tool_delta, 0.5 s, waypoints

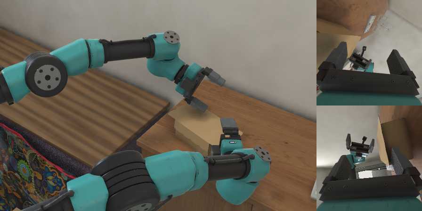R 197 849 946, -3 7 100, -4 100 -7, 94. L 171 817 1101, 82 37 -44, 44 -90 6, 94. Camera 958, 1 62 79, 100 -1 0

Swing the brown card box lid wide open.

R493496501514499501500 L543497495509529473500
